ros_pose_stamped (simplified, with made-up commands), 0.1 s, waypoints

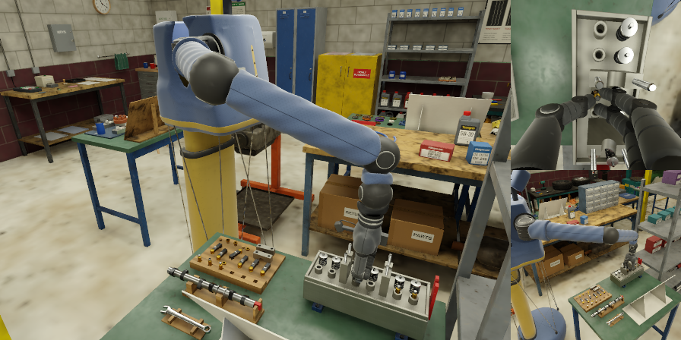R 877 -368 121, -5 3 -100, -20 98 4, 0, tips 0 -11 176, 15 14 179, -15 7 176. Camera 1124 -1098 763, -59 70 -41, 77 64 -2
pose: {position: {x: 0.8775, y: -0.3683, z: 0.1209}, orientation: {x: 0.099, y: -0.995, z: -0.020, w: 0.022}}
gripper: {position: 0.0000}
thumb: {thumb_x: 0.0000, thumb_y: -0.0114, thumb_z: 0.1765}
index: {index_x: 0.0152, index_y: 0.0141, index_z: 0.1789}
middle: {middle_x: -0.0152, middle_y: 0.0074, middle_z: 0.1762}

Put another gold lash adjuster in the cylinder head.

pose: {position: {x: 0.8777, y: -0.3680, z: 0.1211}, orientation: {x: 0.100, y: -0.995, z: -0.017, w: 0.018}}
index: {index_x: 0.0152, index_y: 0.0136, index_z: 0.1784}
middle: {middle_x: -0.0152, middle_y: 0.0075, middle_z: 0.1761}
